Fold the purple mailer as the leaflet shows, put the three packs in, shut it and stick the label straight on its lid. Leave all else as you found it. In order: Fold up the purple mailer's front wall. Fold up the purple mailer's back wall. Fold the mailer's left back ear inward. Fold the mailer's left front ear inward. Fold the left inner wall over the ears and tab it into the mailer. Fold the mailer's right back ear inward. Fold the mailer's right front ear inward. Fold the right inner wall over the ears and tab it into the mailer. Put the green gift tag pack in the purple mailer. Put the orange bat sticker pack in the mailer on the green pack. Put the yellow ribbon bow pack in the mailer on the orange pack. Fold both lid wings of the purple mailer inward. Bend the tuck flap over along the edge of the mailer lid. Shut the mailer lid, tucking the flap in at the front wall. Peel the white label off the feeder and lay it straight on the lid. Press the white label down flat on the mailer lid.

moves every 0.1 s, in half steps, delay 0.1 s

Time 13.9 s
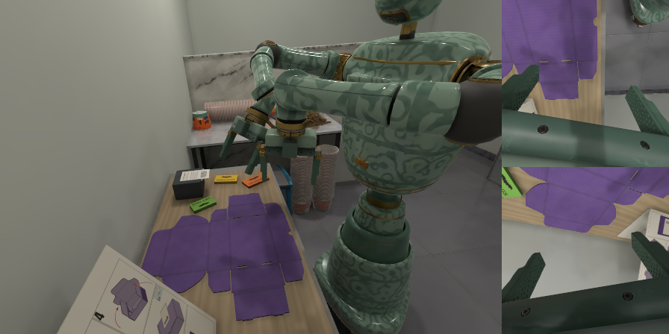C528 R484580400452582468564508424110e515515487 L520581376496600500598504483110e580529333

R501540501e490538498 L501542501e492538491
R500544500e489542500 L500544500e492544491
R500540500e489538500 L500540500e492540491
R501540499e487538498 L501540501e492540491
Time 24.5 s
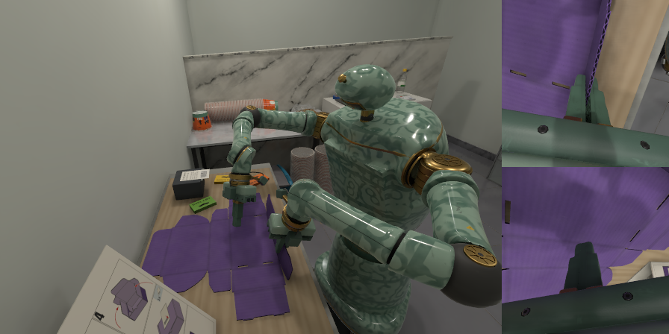C528 R482625391487590457567476430000e496568486 L513631369474595518596524511003e581585311

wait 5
L500502500
hold
hold
R505486514502528482510 L507488499
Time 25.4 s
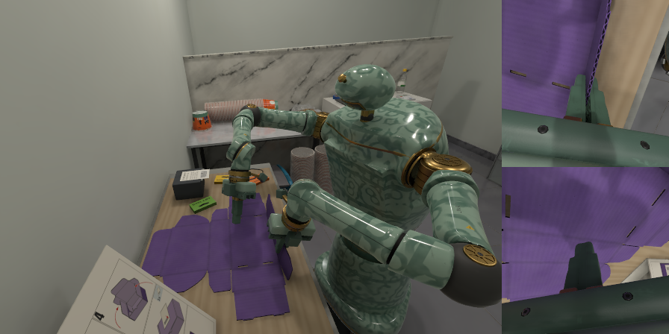C528 R482624391487590458567476430000e496568486 L513631369474595518596524511003e581585311

R512472527505556462515 L514474500
R514454531508568451500 L517454503
R515446530511568445507 L518438505
R512440530512566444500 L518430502
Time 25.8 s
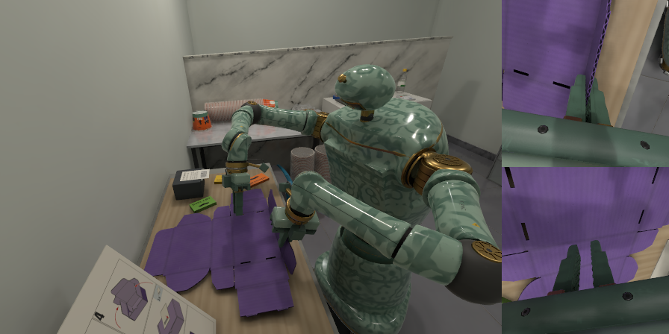C528 R484616397500594465520466408022e497564487 L516622369474595518596524511003e583581311

R511436528514566442508 L518428502
R511434528518566441500 L516426502
R512436527521564441507 L516426502
R512436527524564444500 L517424503
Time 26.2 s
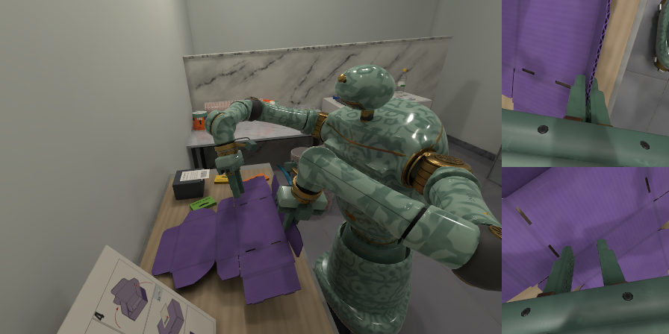C528 R486602403526592471462482409037e499560486 L520607370474595518596524511003e584573311

R509436527526564444507 L517426503500500503500
R509436527528564442500 L517426503
R509436527531562443508 L517426500
R508436526534560443500 L516424502
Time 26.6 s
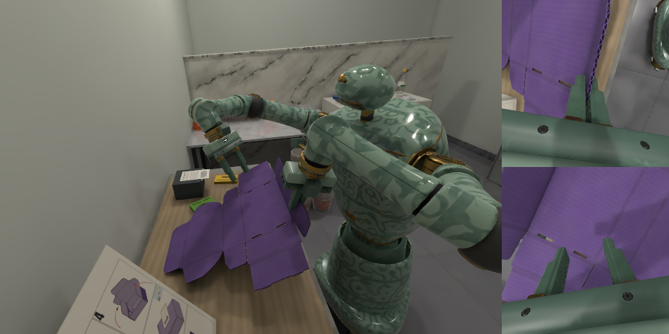C528 R488588409549582471425523438052e500557485 L523591370473595518596525511003e586565312

R509438524538558441507 L517426503
R508442526539556440500 L516426502500502500500
R507448527536554437500 L516428499
R504468530529550433500 L516438499501502501500
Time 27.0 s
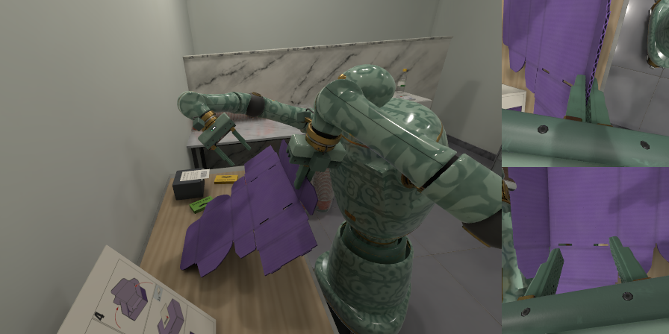C528 R490576414569563466429568483059e500556485 L526575370473595519596525510003e587556315

R499490534522546428500e482546565 L516452496501504501500
R499506537513546427500e483556594 L513462493499506501500
R501512538507548427496 L512468489499508501500
R505512543503550431500 L513472487500510500500
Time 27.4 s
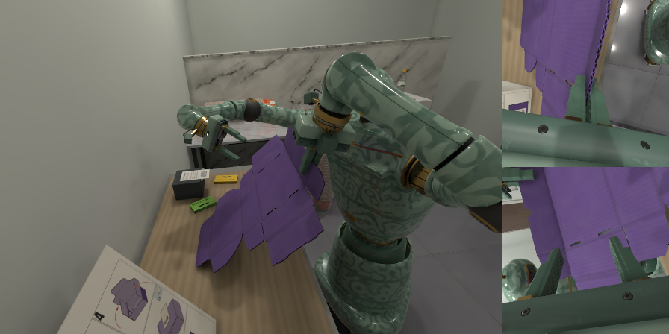C528 R489576421579528445473596510059e497567503 L529567368474594520596526506003e590552316

R505522543503550434494 L514482483500510500500
R504530541503550434500 L512490483500510500500
R505536543501550435496 L510494485500510500500
R503538544498550435500e562542613 L509496486501510501500
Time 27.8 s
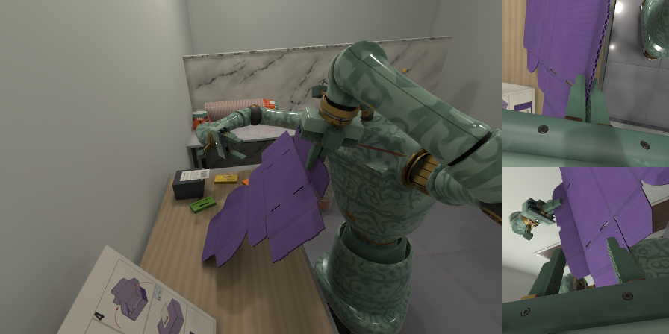C528 R490582430558494419526596512051e504580530 L531564365476595522597525499003e592551315

R501542544497550436500 L505496485500510503500
R508554531498542446500 L502498484499510501500
R520568517498534460500 L497498486500510500500
R534584495498520477500 L497498489
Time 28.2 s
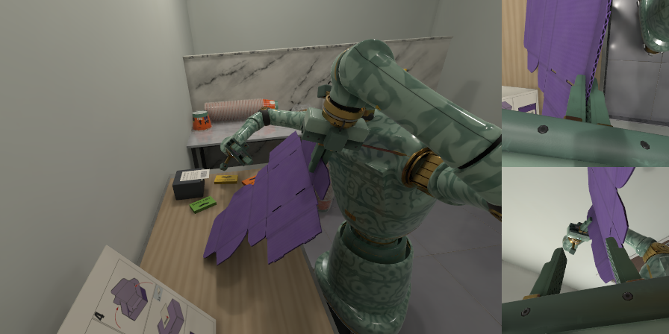C528 R492593437524476406562578496051e517588547 L532564362477595523596525491003e594551314

R543590481500510492500 L499498493501504501500
R531560484 L499498496
hold
R503500500
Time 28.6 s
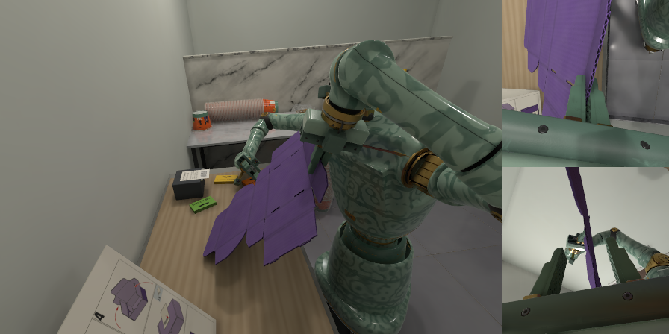C528 R498606434519475405565575493051e517593547 L531564361477594524596526489003e594552314

hold
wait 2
L503496500
hold
hold
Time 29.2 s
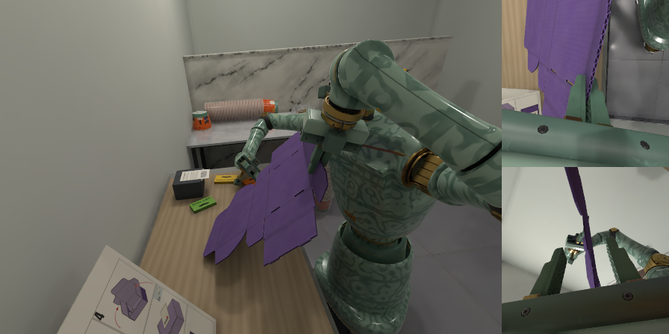C528 R498606434519475405565576493051e517593547 L531563361477594524596526489003e594551314

L501498501
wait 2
R506490469499500504497
R511484439498498507492e464502460
R513482429
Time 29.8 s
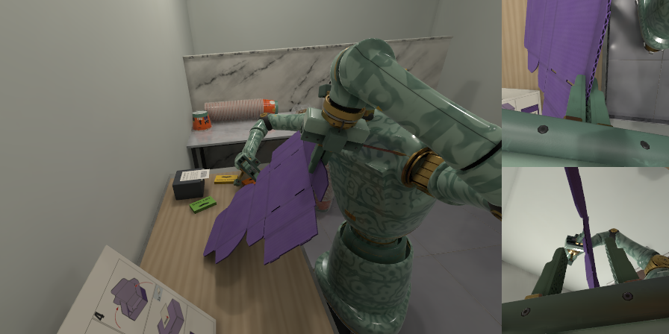C528 R499604428520475405563577493043e514594543 L532563361477594524596526489003e594551314

R514482437501500501494
R515482441500500500500
R515484441
R512486446
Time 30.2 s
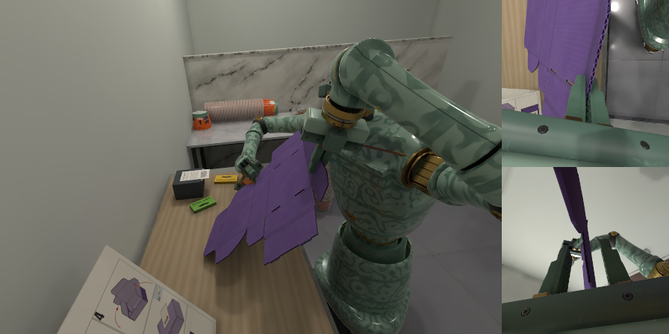C528 R501601414521475406563578493037e507596534 L532563361477594524596526489003e594551314

R512486455
R510488465
R508492473500500500463
R503496486
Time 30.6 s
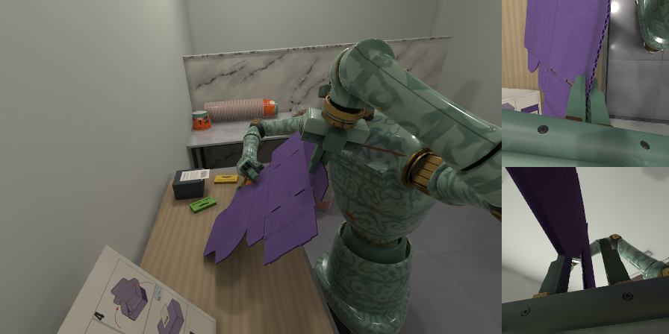C528 R503599406521475406563578494016e504597528 L531563361477594524596526489003e594551314

R501498496
hold
R500500500501500504500 L501500501
R490506498503498517500 L500514503500498500500
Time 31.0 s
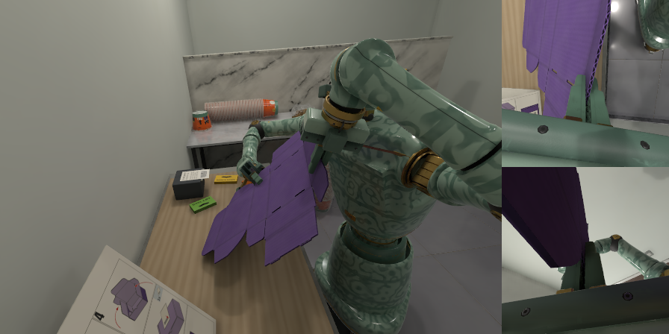C528 R503598405521475406562578494003e504597527 L532563361477594524596526489003e594551314

R477514497502496531500 L499530504501496499500
R468518495505494545500e483464477 L497546503501492499500
R463522494505494557500e481460469 L496556504501490499500
R459524492505492565500 L496564504501490499500
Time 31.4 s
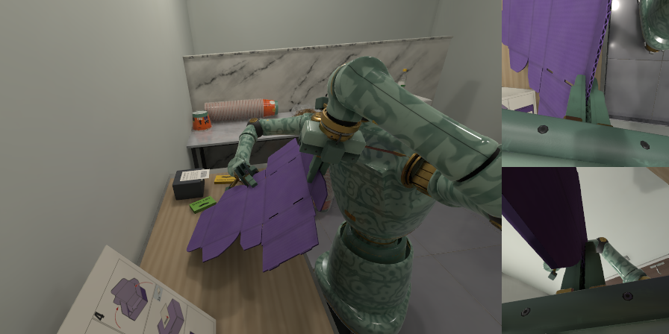C528 R496602405532484407537593497003e501592523 L531573361477595522597525494003e594556312

R458526491504492574500 L493570507503488500500
R458528488503490581500 L491576508504486499500
R459530487500490583500 L491580508503486497500
R463532485499492585500 L490582510504486499500
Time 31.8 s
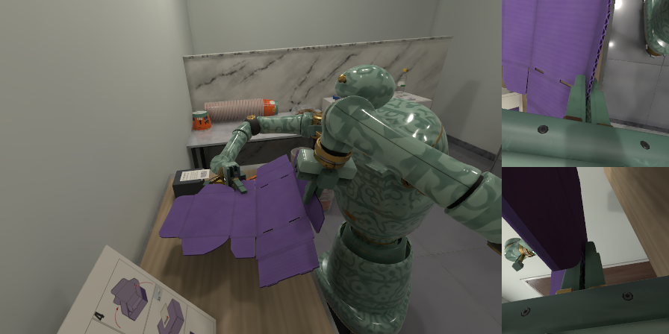C528 R487608403543506410484599498003e497587514 L529589362477595519597523502003e593564309

R466532485494492586500e492480469 L488584511504486499500
R471532487491490586500 L488584511504486499500
R475534488490490585500 L487584513504486499500
R479536490489492580500 L487580513504488499500
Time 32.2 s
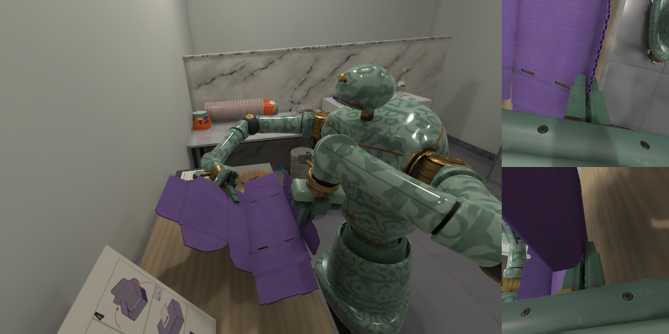C528 R481615401541527413432572490003e496584508 L526608364476596517597522512003e591573308

R483534491487492576500 L486576511504488499500
R487532493486492569500 L487568510504490499500
R489530494486492561500 L490560510504492499500
R492526497488494551500 L491550508504492499500
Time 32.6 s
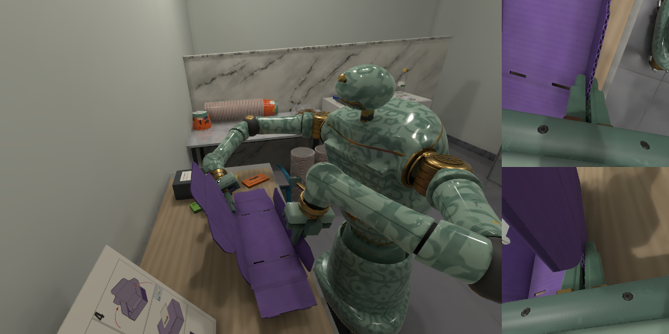C528 R478623399531538413407530480003e496586509 L523623366476596516596520520003e588581308

R493522498489496541500 L493540507
R497512500493498524500 L499522504503498500500
hold
hold
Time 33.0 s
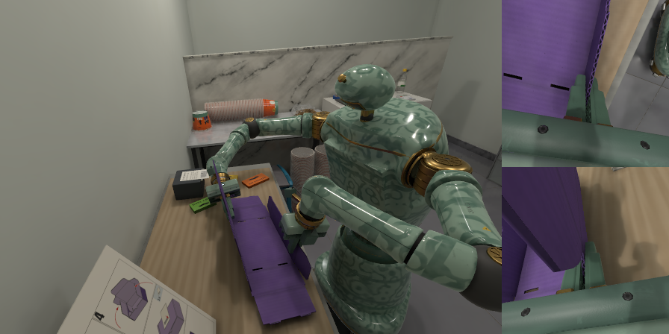C528 R477626399526540412404511476003e496588510 L522629367476596516595521523003e587584309

hold
R497504500500500500500e497496494 L500500500507502496500
R497510500503502497500 L500504500510502493500
R499516499503502497500 L501510499509502492500
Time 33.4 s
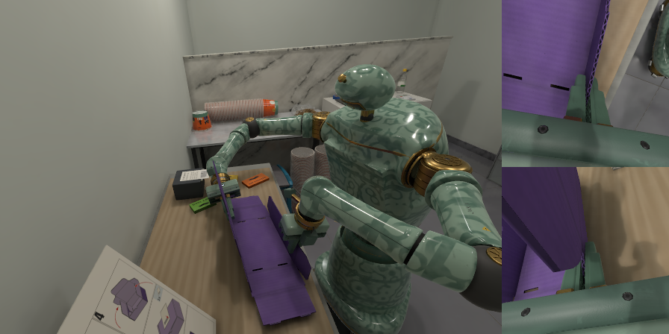C528 R477627399527541413404512476003e496588509 L521630367478596518596518523003e587584309

R499516499503500497500 L501508499507500493524
R500510500 L506494497506500494500
L506472492503502497513
L506450483504502499500
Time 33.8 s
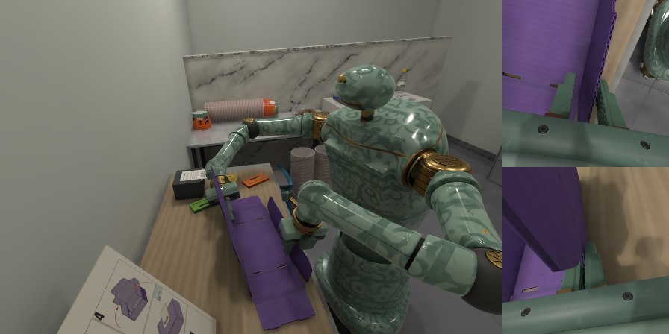C528 R477629399528542413404514476003e496588508 L522628366481596522596513523030e588584308

R500504500 L506438472509500497488
L497442448520500495500
L483452425533502493490
L468468412541502494500
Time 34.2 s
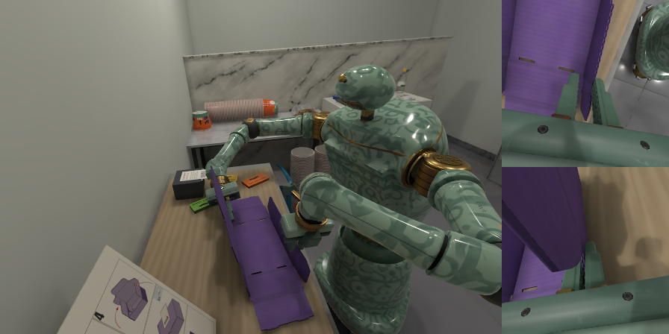C528 R477629399527542413404514477003e496588508 L521617355485592535597507524008e594582306

L456484409542498498500
R501504501500500500500 L444500410542494504500
L435510413538492508492
L425522422532490510500
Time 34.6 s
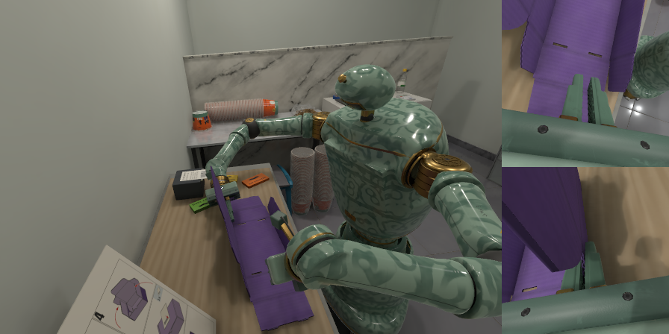C528 R477629398527542413404515477003e496588508 L510616336483577561596500528000e591586307

L419528439525490509500
L413534467517494506500
L411538491
L433530503501498501500
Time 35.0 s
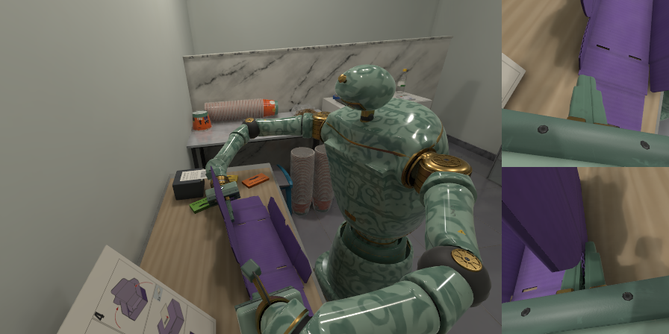C528 R477629399527542413404515477003e496588508 L493622328477567571595499531000e572588317

L469514505
hold
hold
hold
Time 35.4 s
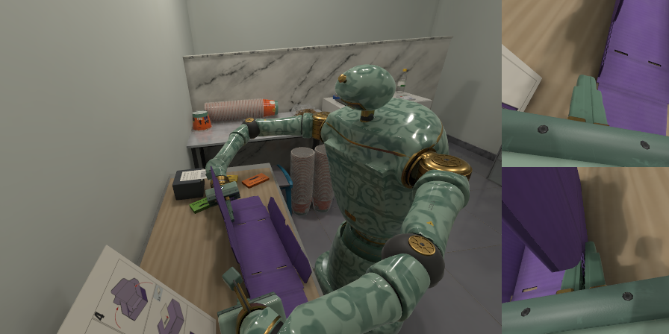C528 R477629398527542413404515477003e496588508 L489624328476566571595500532000e567589321

hold
L493510521
R500502500 L487520541500502500500
L484526552
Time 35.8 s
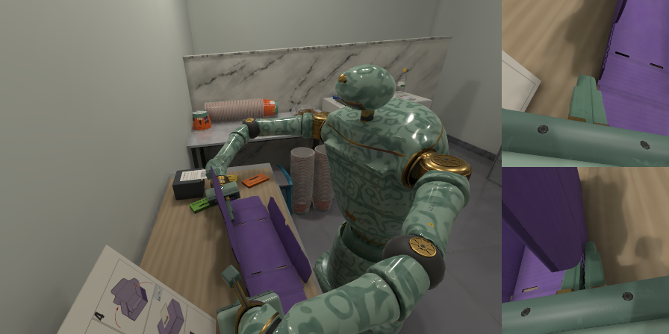C528 R477629398527542413404515477003e496588508 L488627332477567571595500532000e567590321

L488524551
R501502501 L516512540500492500500
L546498528499484499500
L558490525500476500500
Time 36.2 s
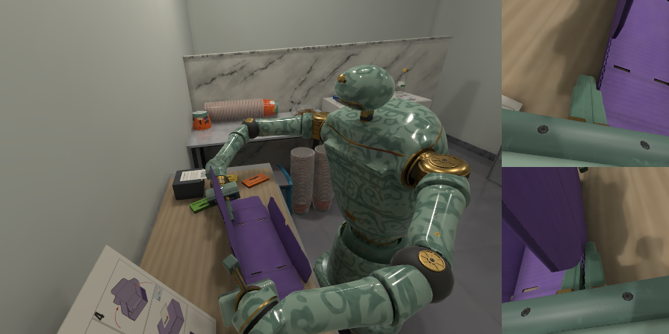C528 R477629398527542413404515477003e496588508 L490630341473567569593500537000e576595315

L549490536500470500500
L536492549501462499500
L526492558501456499500
L510496562501452499500
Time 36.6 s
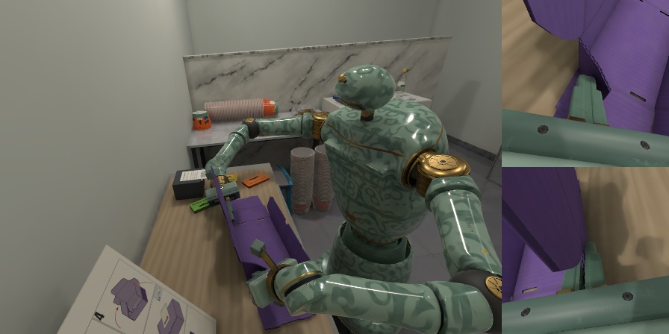C528 R477629399528542414404515476003e496588508 L498628350455568559580500560000e594599307

L495498564501448499500
L481502558501444499500
L471502545500444500500
L468502531500448500500
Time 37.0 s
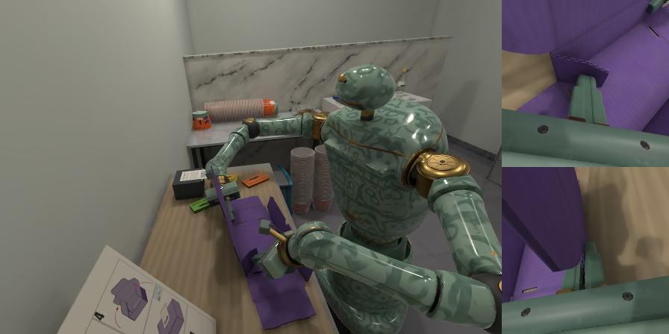C528 R477629399527542413404515477003e496588508 L494628361436567537550500586000e593599308

L470502518500454500500
L480500508500470500500
L491500503500486500500
L519486488501510499500
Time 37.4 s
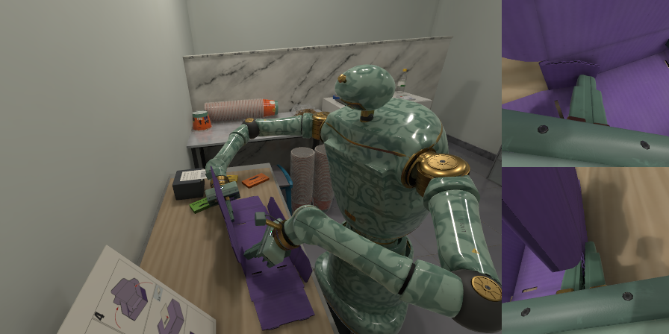C528 R477629399527542413404515477003e496588508 L490628364429567522529500596000e588600310

L554462467501532499500
L574446450500544500500
L577442445500546500500
L574450450500550500500
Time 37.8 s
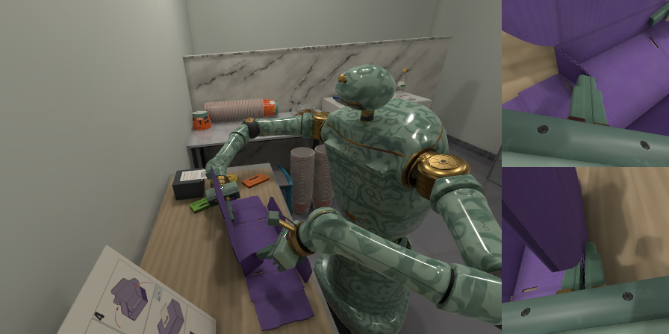C528 R477629399527542414404515477003e496588508 L503619355438568539554500584000e603594304

L577464459499558499500
L580474470497562497500
L582484482497562497500
L588498493499550496500
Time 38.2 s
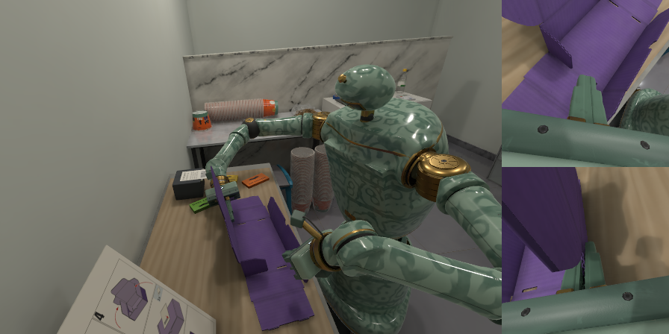C528 R477629399527542413404515477003e496588508 L520614348460570559583501555000e611590303

L590516504500530497500
L578536514501516499500
L553556521
L524568522
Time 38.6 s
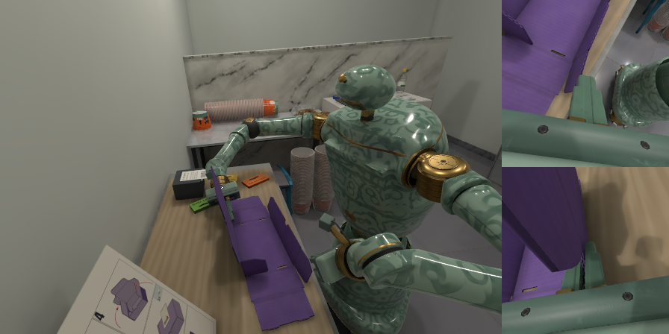C528 R477629399527542413404515477003e496588508 L535622351470570564591500542000e622590302

L500568520
L491548514
L494522506
hold
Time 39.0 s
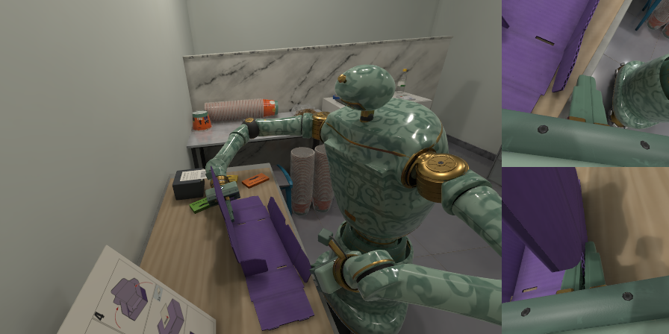C528 R477629399527542413404515477003e496588508 L535632354471570565591499542000e622593303

hold
L497498497
L482492487499512501500
L465486475499522501500e442500500
L454484478500528500500
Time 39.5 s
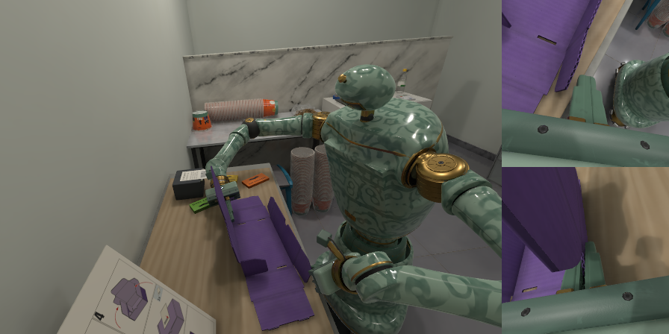C528 R477629399527542413404514477003e496588508 L532631352474571566593500537000e616594303

L452484488500526500500
L452486505500516500500
L450486520
L454488536
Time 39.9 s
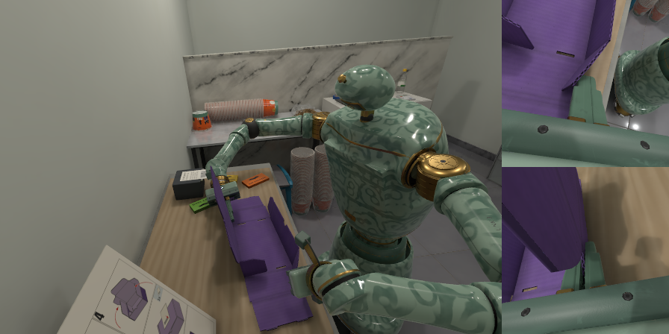C528 R477629399527542413404515477003e496588508 L522628350484570569597499523000e601594305

L461490546
L474494553
L488498559500500500500
L503504555
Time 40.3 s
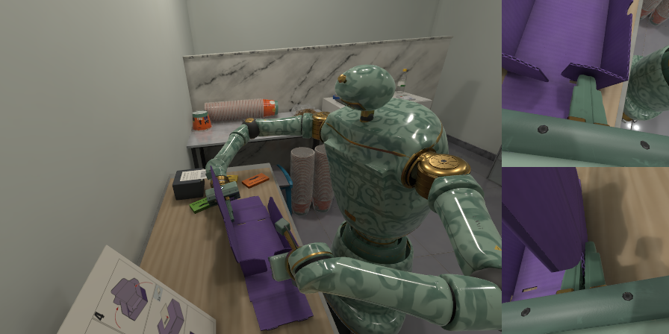C528 R477629399527542413404515477003e496588508 L515627360484571569597499523000e593595307

L513506548
L519506537
L521506527
L514504514
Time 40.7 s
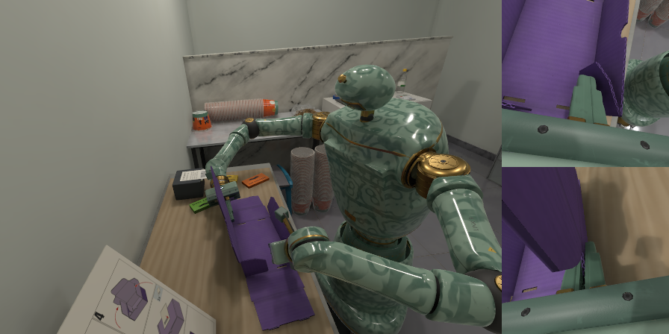C528 R477629399527542414404515477003e496588508 L517628369484571569597500523000e594597307

L506496497
L496470459
L493442421
L493436401
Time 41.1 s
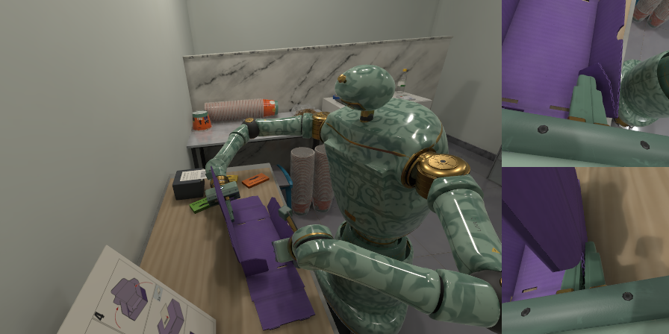C528 R477629399527542414404515477003e496588508 L518624365484571569597499523000e596594306

L495448394500500500513
L495476388
L492502382499500501525
L492522380
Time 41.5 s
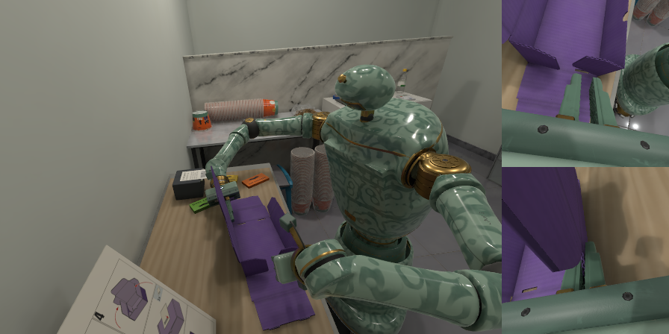C528 R477629399527542414404515477003e496588508 L517616342484570569597499523025e596589305

L492534385500500500505
L493554404
L497566428497500500500
L501548460
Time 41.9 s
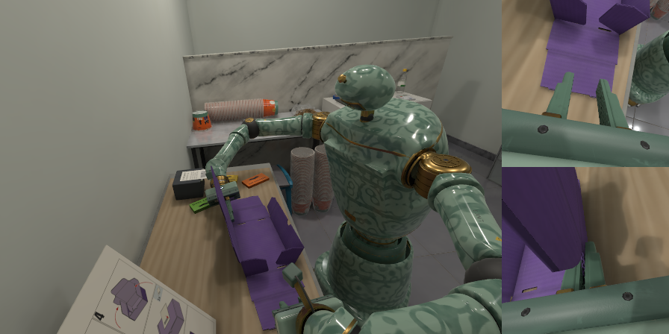C528 R477629399527542414404515477003e496588508 L515624320484570570597499523030e591590307

L500520486
hold
hold
hold
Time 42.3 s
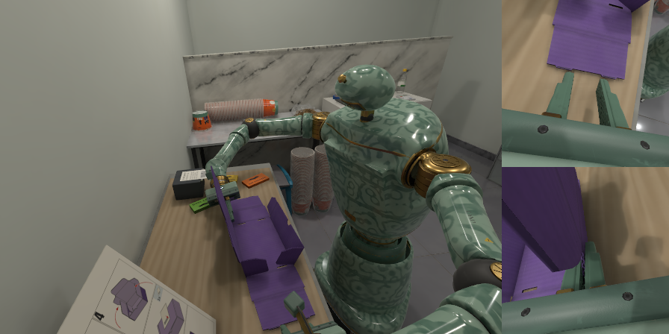C528 R477629399527542414404515477003e496588508 L515629316484571569597500523030e590590308

hold
R500498503494500500500 L504510504
R499494504490500498500 L510522507
R499492504487500498500 L513528510
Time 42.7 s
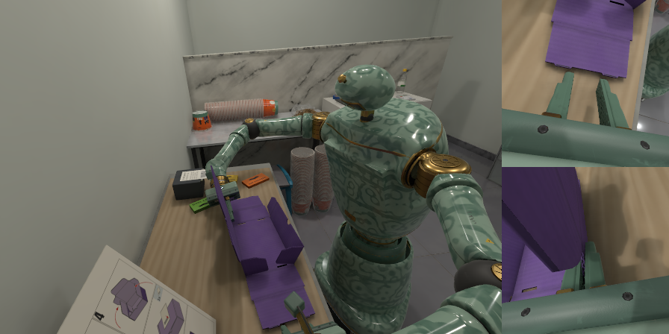C528 R477629399527539412404515476003e496590509 L516631317484571569597500523030e591592307

R501492504487500498500 L511524514500498500503
L507514530
R501496501 L501502544500500500506
L496496551500500500500
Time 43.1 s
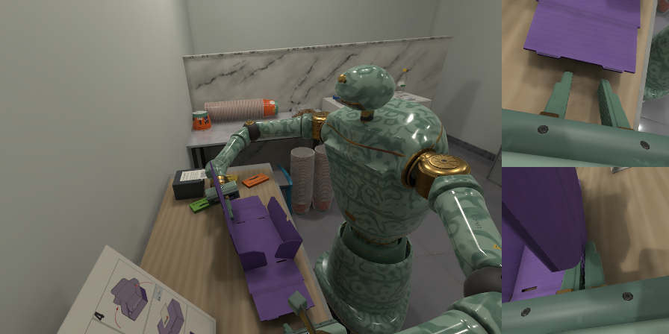C528 R477628399528535410404514476003e497592510 L517635323484571569597500523037e595594306

L498492549499500501511e513498496
R501502499501500501500 L511480545488500511500e537490489
R504502493504502501500 L520466547478498521521e563484484
R504502490506502503500 L529456550471498525500
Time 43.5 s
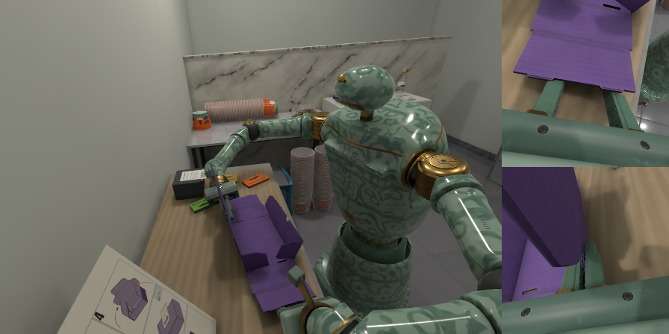C528 R476628400528538412404515476003e496590509 L519631332477575562597509524070e603593304

R506504492506502503500 L533456554470498526525
R502504493 L529460561470496526500
R503504494503504503500 L526466570471494525515
L513472571474490519500
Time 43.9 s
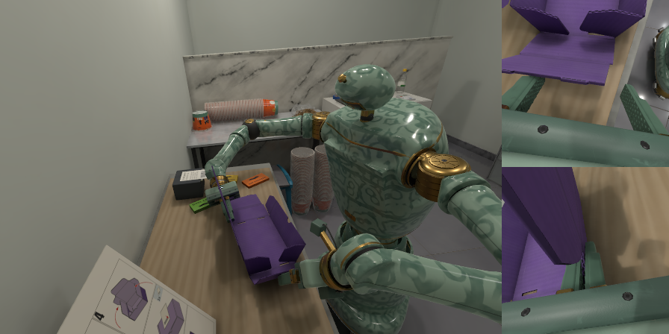C528 R477629399528540413404515475003e496589508 L524622344460581543592533524110e615589302

L497476569477486514500
R499504499 L486484569481480510500
R499504499504502501500 L483492566484480507500
L484500552479492507500
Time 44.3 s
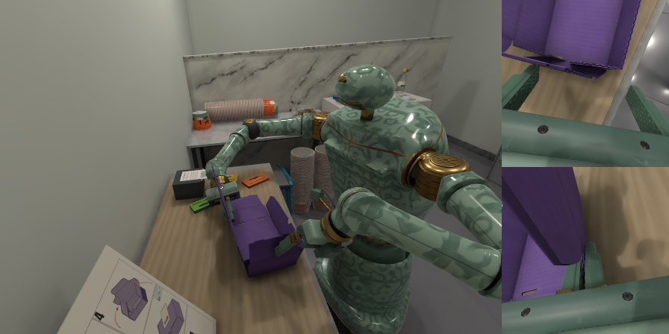C528 R477629399528540413404515476003e496589508 L522619358448582524585544529110e608587303

L481508538472506508485
R500502500503502506500 L468508525469516508500
R501502499501502510500 L456506518469522502475
R503502500501502513500 L462510512475526494500
